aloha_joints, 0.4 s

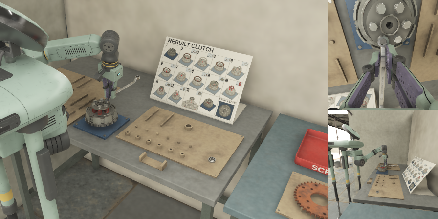R joints -75 109 63 121 70 104 125, 600 85 121, 10 14 -98, -7 99 14, 10. Torso joints 585. Base. Camera -301 -855 856, 68 50 -53, 61 -79 3
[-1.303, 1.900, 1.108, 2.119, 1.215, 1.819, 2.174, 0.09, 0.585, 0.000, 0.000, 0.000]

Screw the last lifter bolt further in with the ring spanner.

[-1.301, 1.849, 1.051, 2.132, 1.212, 1.823, 2.519, 0.00, 0.585, 0.000, 0.000, 0.000]
